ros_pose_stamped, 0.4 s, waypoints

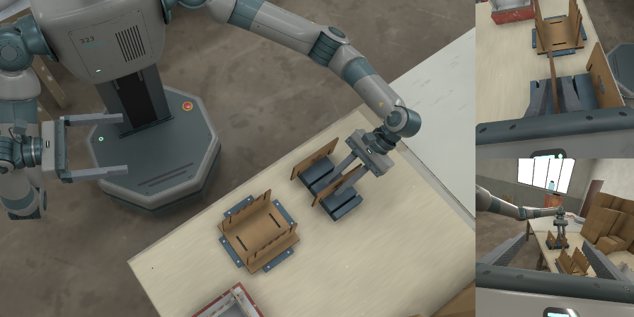R 429 -72 342, 23 96 -15, 97 -22 8, 128. L 657 420 85, 13 -66 -74, -98 -20 0, 30. Base. Camera 952 -2 1298, -36 16 -92, 40 92 0
right_pose: {position: {x: 0.4293, y: -0.0716, z: 0.3417}, orientation: {x: -0.576, y: -0.494, z: -0.527, w: 0.383}}
right_gripper: {position: 0.1280}
left_pose: {position: {x: 0.6571, y: 0.4195, z: 0.0850}, orientation: {x: 0.722, y: -0.589, z: 0.280, w: 0.230}}
left_gripper: {position: 0.0298}
base: {forward: 0.0000, left: 0.0000, turn_left: 0.000}

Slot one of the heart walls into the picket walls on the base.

right_pose: {position: {x: 0.4293, y: -0.0715, z: 0.3417}, orientation: {x: -0.576, y: -0.494, z: -0.527, w: 0.383}}
left_pose: {position: {x: 0.6573, y: 0.4161, z: 0.0774}, orientation: {x: 0.722, y: -0.589, z: 0.280, w: 0.230}}
base: {forward: 0.0001, left: -0.0001, turn_left: 0.000}
